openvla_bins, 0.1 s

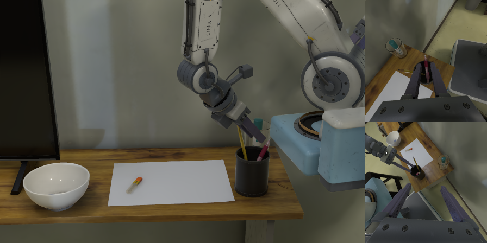R 351 -124 1147, -57 73 38, 52 -4 85, 80. L 168 31 1157, 57 51 64, 56 33 -76, 24. Camera 1105, -1 -92 -40

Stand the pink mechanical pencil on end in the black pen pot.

128 128 128 128 128 128 255 130 130 131 128 128 128 77
